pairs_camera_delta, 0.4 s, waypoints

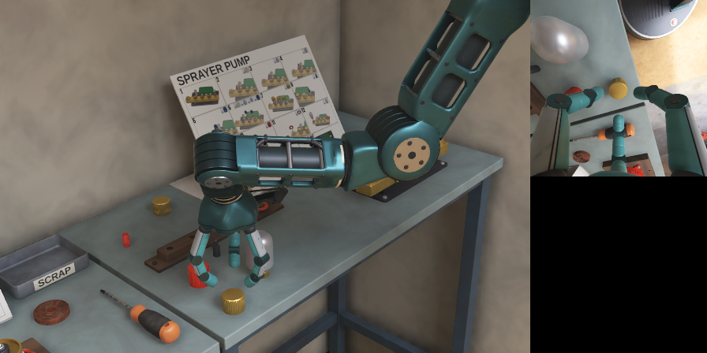R -54 154 1142, 3 90 44, -7 44 -90, 52, tips 0 -34 153, 30 17 152, -30 17 152. Base. Camera 707, -3 -90 -44

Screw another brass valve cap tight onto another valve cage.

position x=+1 y=+21 z=+12 grip=-1 thumb thumb_x=+0 thumb_y=+0 thumb_z=+0 index index_x=+0 index_y=+0 index_z=+0 middle middle_x=+0 middle_y=+0 middle_z=+0 | base forward=+0 left=+0 turn_left=+0.0
